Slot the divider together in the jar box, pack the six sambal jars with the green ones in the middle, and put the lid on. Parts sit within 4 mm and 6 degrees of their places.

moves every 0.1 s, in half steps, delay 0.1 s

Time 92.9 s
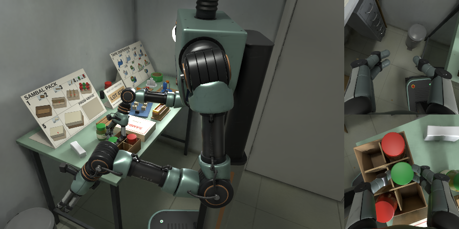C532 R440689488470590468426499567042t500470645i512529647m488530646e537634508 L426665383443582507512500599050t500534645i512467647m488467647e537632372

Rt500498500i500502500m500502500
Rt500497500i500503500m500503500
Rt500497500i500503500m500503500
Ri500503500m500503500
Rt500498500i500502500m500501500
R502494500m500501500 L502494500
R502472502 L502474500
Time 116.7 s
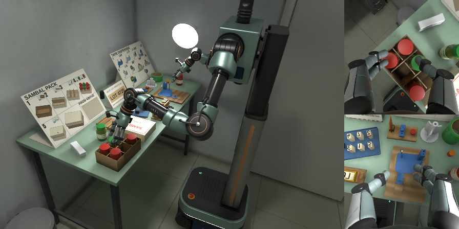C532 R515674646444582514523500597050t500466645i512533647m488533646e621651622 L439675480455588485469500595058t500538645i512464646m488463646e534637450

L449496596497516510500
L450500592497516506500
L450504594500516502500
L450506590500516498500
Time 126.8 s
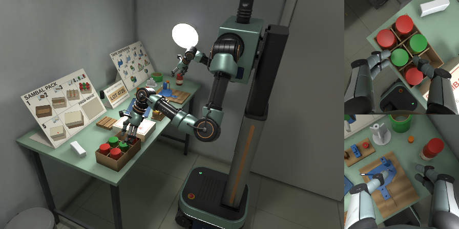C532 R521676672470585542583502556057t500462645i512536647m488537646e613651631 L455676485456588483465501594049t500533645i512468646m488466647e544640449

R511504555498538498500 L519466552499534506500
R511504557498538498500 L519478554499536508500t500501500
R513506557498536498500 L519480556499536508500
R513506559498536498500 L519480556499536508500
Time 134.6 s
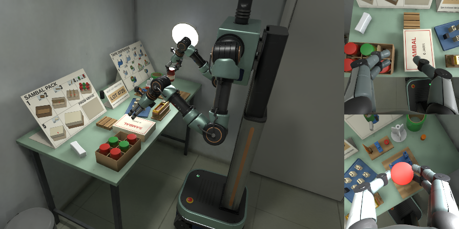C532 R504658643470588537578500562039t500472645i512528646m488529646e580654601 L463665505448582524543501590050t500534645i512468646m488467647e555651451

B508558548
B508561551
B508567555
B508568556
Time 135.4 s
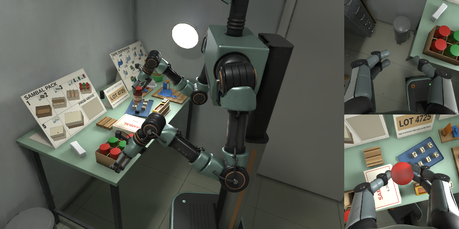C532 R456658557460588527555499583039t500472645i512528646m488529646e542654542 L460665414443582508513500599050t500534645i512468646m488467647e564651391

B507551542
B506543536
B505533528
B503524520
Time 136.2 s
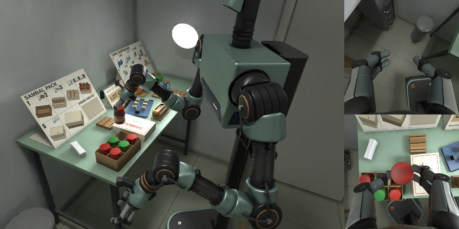C532 R444658513457588521542500591039t500472645i512528646m488529646e532654515 L469665372443582499498500600050t500534645i512468646m488467647e574651368

hold
hold
hold
hold
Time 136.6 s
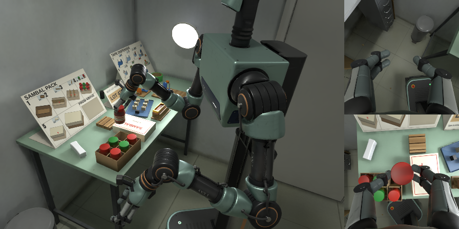C532 R444658514457588521542500591039t500472645i512528646m488529646e532654515 L469665372443582499498500600050t500534645i512468646m488467647e574651368

hold
R504500498500492500500
R505502490500484500500
R507504485500476500500
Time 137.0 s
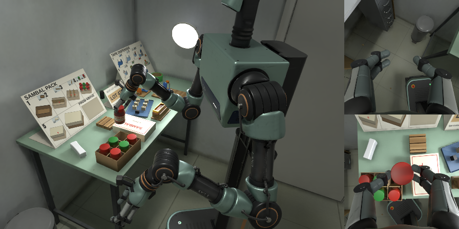C532 R444658513456588519539500592039t500472645i512528646m488529646e533654516 L469665372443582499498501600050t500534645i512468646m488467647e574651368

R508506481500468498500
R508508481500464498500
R508510479500462498500
R508510479498464498500
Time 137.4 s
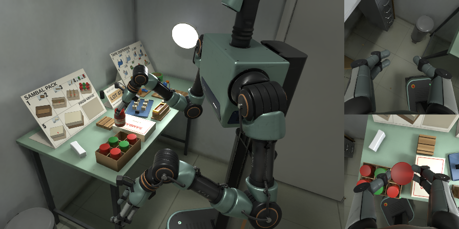C532 R445661509454588509516499599039t500472645i512528646m488529646e536654520 L469665372443582499498500600050t500534645i512468646m488467647e574651368

R510510479498464500500
R508508483500468500500
R507506485500472500500
R505504488500480498500
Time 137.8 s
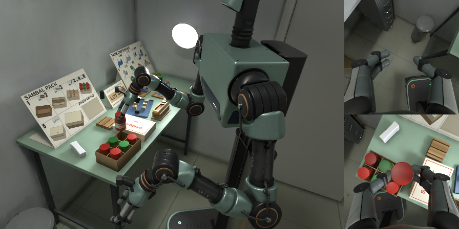C532 R447663504454589497491499600039t500472645i512528646m488529646e538654525 L469665372443582499498500600050t500534645i512468646m488467647e574651368

R505502492500488498500
R502500496500494500500
hold
hold
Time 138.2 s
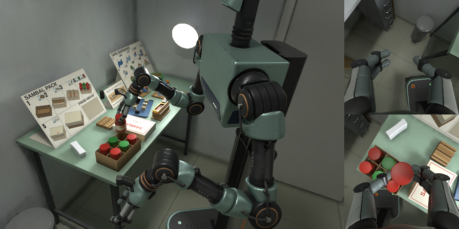C532 R447664502455589493483499599039t500472645i512528646m488529646e538654526 L469665372443582499498500600050t500534645i512468646m488467647e574651368

hold
hold
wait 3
R504516500500500498500
R504534500500500496500
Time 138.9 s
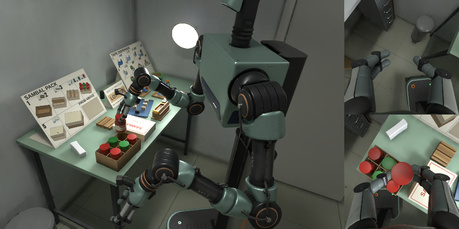C532 R447665503455589493483499599039t500472645i512528646m488529646e539654526 L469665372443582499498500600050t500534645i512468646m488467647e574651368

R502540500
R502538500
R502544500
R502552500
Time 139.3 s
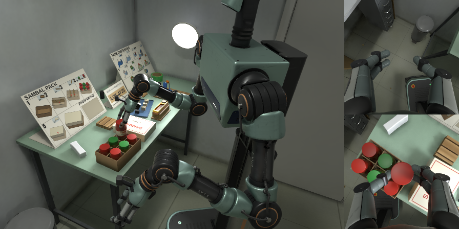C532 R447675503457590493483499599039t500472645i512528646m488529646e543654524 L469665372443582499498500600050t500534645i512468646m488467647e574651368

R504558500
R504556500
R502542500
R502526500
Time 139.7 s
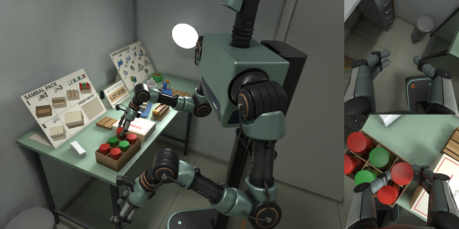C532 R447687502457590493483499599039t500472645i512528646m488529646e548655523 L469665372443582499498500600050t500534645i512468646m488467647e574651368

R502510500
hold
R502498500
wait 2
R502498500t500512497i500490498m500490498
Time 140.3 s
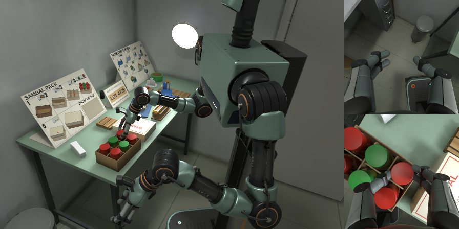C532 R447689502457590493483499599040t500471645i512528646m488529646e548655523 L469665372443582499498500600050t500534645i512468646m488467647e574651368

Rt500499500i500499500m500499500
Rt500499500i500501500m500501500
Rt500498500i500503500m500503500
Rt500498500i500504500m500505500
Rt500494500i500508500m500508500
Rt500492500m500509500
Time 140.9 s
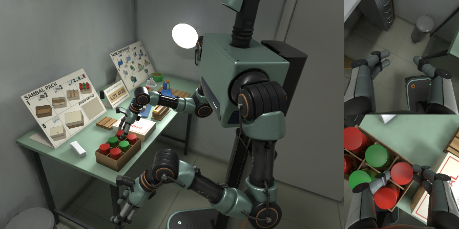C532 R447689502456590493483499599046t500468645i512531647m488531646e548655523 L469665372443582499498500600050t500534645i512468646m488467647e574651368

Rt500495500i500505500m500509500
Rm500508500
Rm500503500
R502486500m500498500
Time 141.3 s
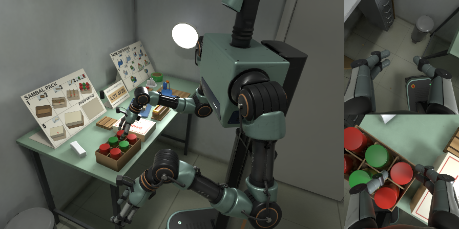C532 R447689502457590493483499599059t500462645i512537647m488539646e548655523 L469665372443582499498500600050t500534645i512468646m488467647e574651368

R502464500
R505444510500504500500
R509434529500512502500
R516444550500522504500
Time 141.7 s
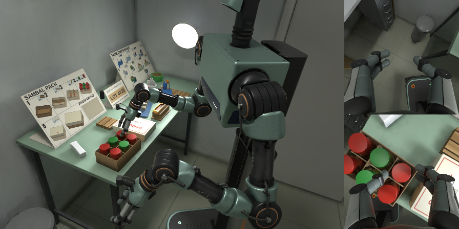C532 R448680504456590494485499599058t500462645i512537647m488538646e546654528 L469665372443582499498500600050t500534645i512468646m488467647e574651368

R522472564499530506500
R524490572500534504500
R526498575498534502500
R523502576498534498500
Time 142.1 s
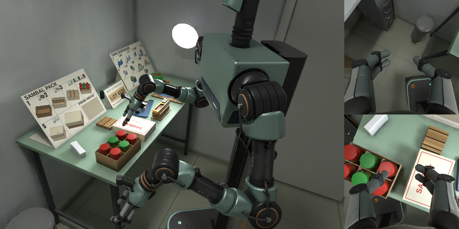C532 R452675518453588504507499600058t500462645i512537647m488538646e549646548 L469665372443582499498500600050t500534645i512468646m488467647e574651368

R522506574499534494500
R520512570499532492500
R521520560497528492500
R516526544499522494500
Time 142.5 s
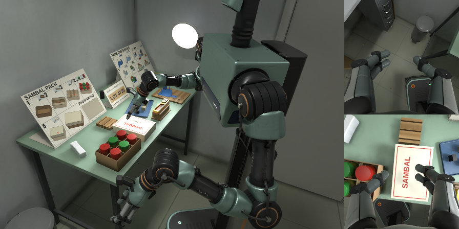C532 R457677534459590513531500595058t500462645i512537647m488538646e548632567 L469665372443582499498500600050t500534645i512468646m488467647e574651368

R510530523500512496500
R505524507
R502512500500500500500
hold
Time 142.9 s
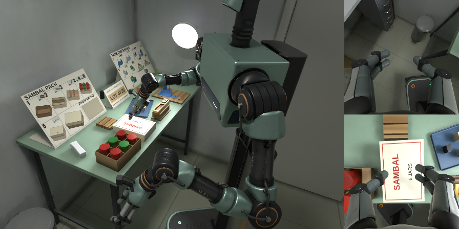C532 R458683538463591516538499592058t500462645i512537647m488538646e550633567 L469665372443582499498501600050t500534645i512468646m488467647e574651368

hold
hold
Rt500496501i500504501m500503501
Rt500479501i500520501m500520501
Rt500457495i500544495m500543495
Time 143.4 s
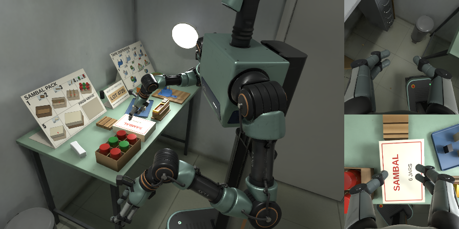C532 R458683538463591516538500592068t500457646i512542648m488542647e550633567 L469665372443582499498501600050t500534645i512468646m488467647e574651368

Rt500445484i500551487m500550489
Rt500454479i500543484m500545482
Ri500527485m500527485
Rt500491492i500516489m500516489
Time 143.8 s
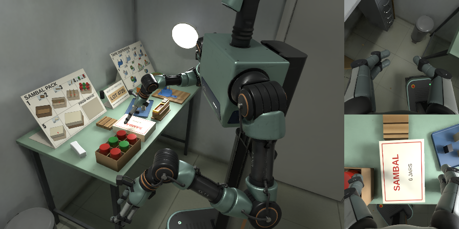C532 R458683538463591516538500592126t500405632i512594634m488595634e550633567 L469665372443582499498501600050t500534645i512468646m488467647e574651368

Rt500493494i500508494
hold
R502502500t500510507i500489507m500487508
R504520500t500512510m500486509
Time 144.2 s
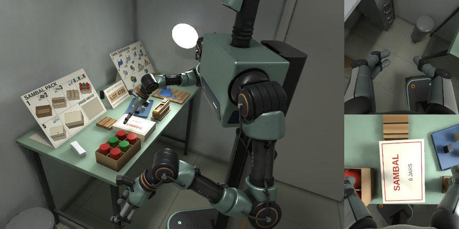C532 R458683538463591516538500592126t500400628i512599631m488601630e550633566 L469665372443582499498501600050t500534645i512468646m488467647e574651368

R504542498
R504560498
R502564498
R502554500
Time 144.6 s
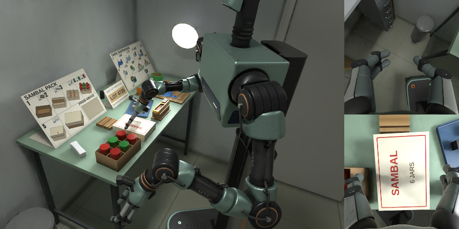C532 R458693538463591516538500592126t500411637i512589637m488589637e553638560 L469665372443582499498501600050t500534645i512468646m488467647e574651368

R502536500
R502518500
hold
hold
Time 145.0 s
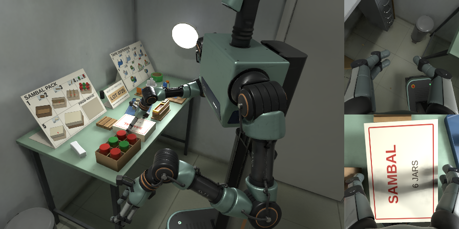C532 R458701538463591516538500592126t500411637i512589637m488589637e556642554 L469665372443582499498501600050t500534645i512468646m488467647e574651368

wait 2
Rt500505504i500495504m500495504
hold
Rt500506504i500494504m500495504
Rt500507504i500493504m500493504
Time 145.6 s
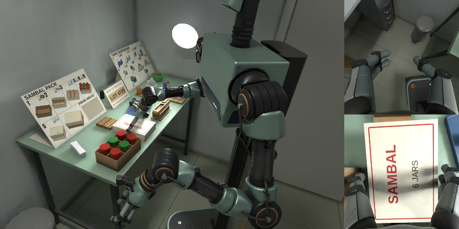C532 R458701538463591516538500592126t500415640i512585640m488585640e556642554 L469665372443582499498500600050t500534645i512468646m488467647e574651368

Rt500506503i500493504m500493504
Rm500493504
Rt500503502i500495503m500497502
Rt500498499i500495503m500499500
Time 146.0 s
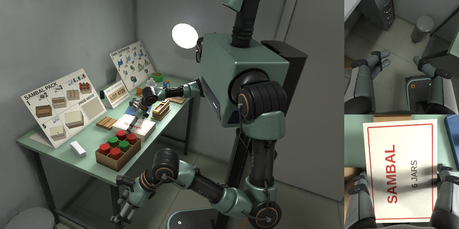C532 R458700538463591516538499592126t500420643i512578645m488580644e556642554 L469665372443582499498500600050t500534645i512468646m488467647e574651368

Rt500501500i500497501m500495502
Rt500510504i500492503m500489505
Rt500519507i500487504m500484506
Rt500522507i500485505m500483506
R502488500t500522507i500484505m500482506
R502468500
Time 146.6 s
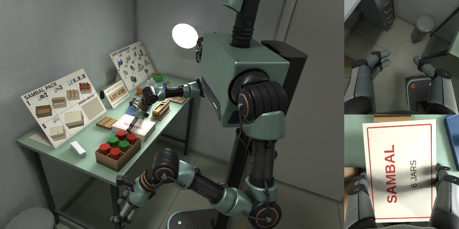C532 R459700538463591516538499592126t500422643i512576645m488577645e555642555 L469665372443582499498500600050t500534645i512468646m488467647e574651368

R500440500i500484505
R500414500
R501402492498494500500
R498398482498486500500
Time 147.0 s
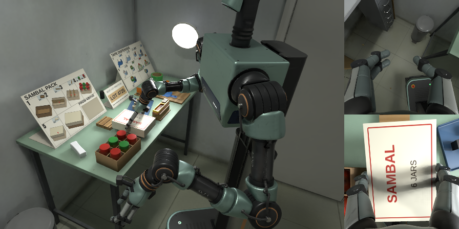C532 R458689538462591516538500592126t500422643i512576645m488577645e552636562 L469665372443582499498500600050t500534645i512468646m488467647e574651368

R495420469500476500500
R494454459500468500500
R492480455500464500500
R492490453500462500500
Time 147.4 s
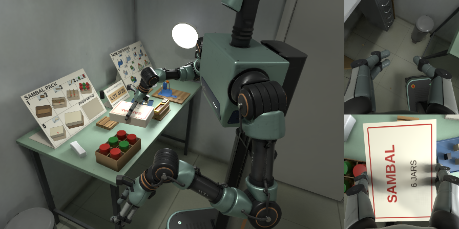C532 R457672531460591508519500598126t500422643i512576645m488577645e545630570 L469665372443582499498501600050t500534645i512468646m488467647e574651368

R492494455500462500500
R492496455500462500500
R490496455498462500500
R490498455498462500500
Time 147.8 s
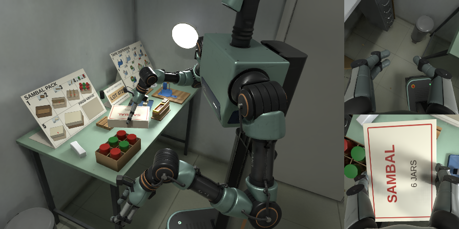C532 R455672521460592496491500600126t500422643i512576645m488577645e544637562 L469665372443582499498501600050t500534645i512468646m488467647e574651368

R490498455500462502500
R492498453500462502500
R492498455500464500500
R490500453500462500500
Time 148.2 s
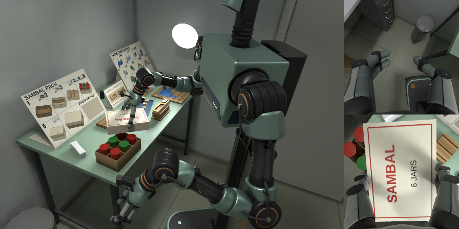C532 R452671511462591485463500593126t500422643i512576645m488577645e541644551 L469665372443582499498501600050t500534645i512468646m488467647e574651368

R490502455500462500500
R492502455500464500500
R492502455500462500500
R490502455500462500500
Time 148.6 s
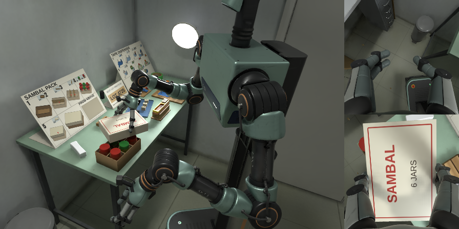C532 R450672500468591475439500579126t500422644i512576645m488577645e537650539 L469665372443582499498501600050t500534645i512468646m488467647e574651368

R490504457500464500500
R492506457500464500500
R492504459500466500500
R493502465500472500500
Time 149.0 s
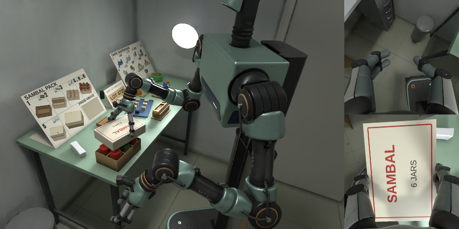C532 R447674491476592467419500559126t500422644i512576645m488577645e531652527 L469665372443582499498500600050t500534645i512468646m488467647e574651368

R495500471498478500500
R498500480498484500500
R499498490500490502500
hold
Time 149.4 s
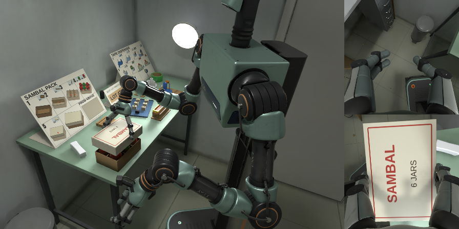C532 R446674485481591464412501547126t500422644i512576645m488577645e528653523 L469665372443582499498500600050t500534645i512468646m488467647e574651368

R502498500
R502498500500500500500
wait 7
R502500502
hold
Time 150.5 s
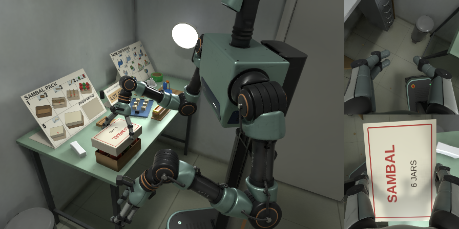C532 R446674485482591464411500545126t500422644i512576645m488577645e528653522 L469665372443582499498500600050t500534645i512468646m488467647e574651368

R502498502
hold
hold
R502510504496500498500t500522507i500485505m500483506
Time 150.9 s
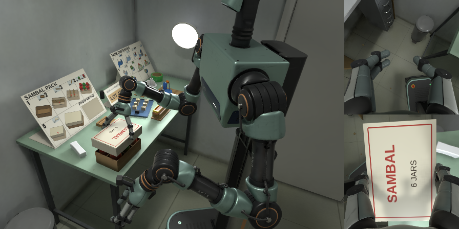C532 R446674485482591464411500545126t500422644i512576645m488577645e528653522 L469665372443582499498500600050t500534645i512468646m488467647e574651368

R499524508494500495500
R499528510492498495500
R499522508492498495500
R502518504
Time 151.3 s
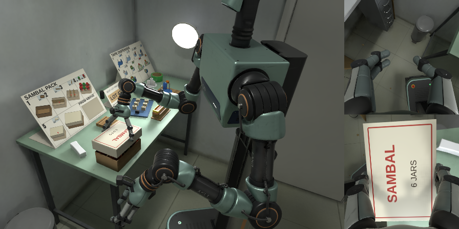C532 R446680487485590459410505544126t500422644i512576645m488577645e528652526 L469665372443582499498500600050t500534645i512468646m488467647e574651368

R502514498
R505508494
R505502490
R505502492502500502500
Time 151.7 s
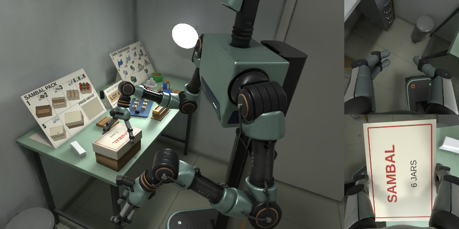C532 R446682486485590459411506544126t500422644i512576645m488577645e529652525 L469665372443582499498500600050t500534645i512468646m488467647e574651368

R504506496504500502500
R504512496506500503500
R505516494508500505500
R504520496508500505500
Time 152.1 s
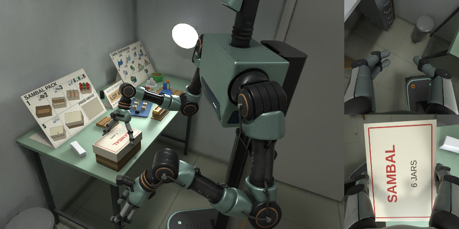C532 R446685485483591463411502545126t500422644i512576645m488578645e531653521 L469665372443582499498501600050t500534645i512468646m488467647e574651368

R502520500
R502516502502498500500
R502508502
R502504502
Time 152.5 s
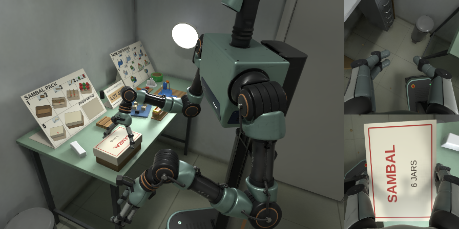C532 R446688485482592465410500545126t500422644i512576645m488577645e533654520 L469665372443582499498500600050t500534645i512468646m488467647e574651368

hold
R502500500
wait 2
Rt500511504i500492503m500491503
Rt500501500i500500501m500500501
Rt500498499i500502499m500501499
Rt500497499i500502499m500502499
Rt500497498i500503498m500502498
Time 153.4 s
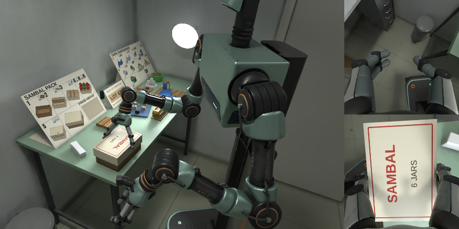C532 R446689485482592465410500544126t500420642i512579644m488580643e533654520 L469665372443582499498500600050t500534645i512468646m488467647e574651368

Rt500492495i500507495m500507495
Rt500489492i500511492m500512491
Rm500509493
Rm500505496
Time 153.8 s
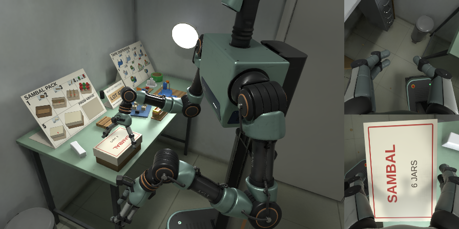C532 R446689485482592465410500544126t500412637i512586639m488588638e533654520 L469665372443582499498500600050t500534645i512468646m488467647e574651368

Rt500498499
hold
hold
R502484500
R502458500
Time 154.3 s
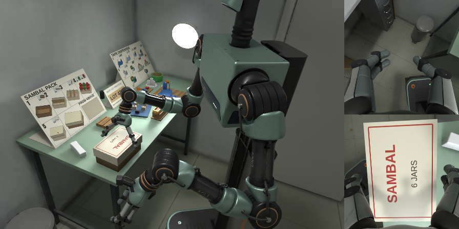C532 R446688485482592465410500544126t500408635i512590636m488591636e532654520 L469665372443582499498500600050t500534645i512468646m488467647e574651368

R502430504498502500500
R503408508496504502500
R510410523493512505500
R516422544487522509500
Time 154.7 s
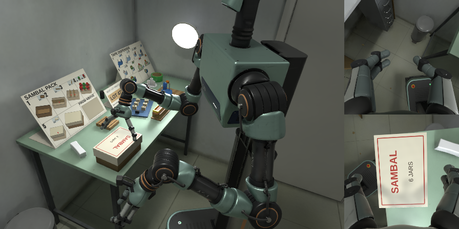C532 R447672486480591463412499547126t500408635i512590636m488591636e529652527 L469665372443582499498500600050t500534645i512468646m488467647e574651368

R523446554483526509500
R523460554483524509500
R522468546485522509500
R517478534489518507500
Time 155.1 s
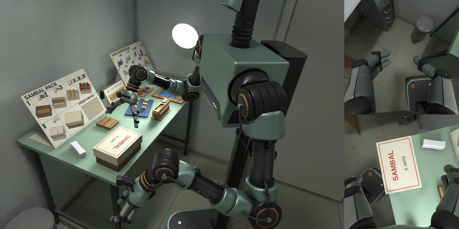C532 R451661497467585459422499562126t500408635i512590636m488591636e536639558 L469665373443582499499501600050t500534645i512468646m488467647e574651368

R512484521492514505500
R505492508
R502496502
hold
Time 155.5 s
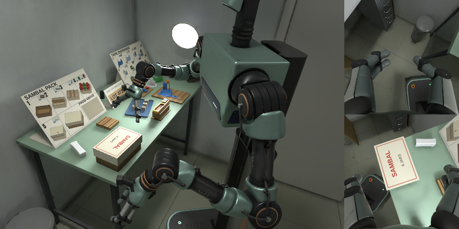C532 R452659501461582458427500568126t500408635i512590636m488591636e538629570 L469665372443582499498500600050t500534645i512468646m488467647e574651368

hold
hold
hold
hold
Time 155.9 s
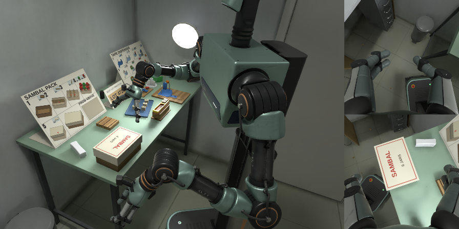C532 R452659501461582458427500568126t500408635i512590636m488591636e538629570 L469665372443582499498500600050t500534645i512468646m488467647e574651368

hold
hold
hold
hold
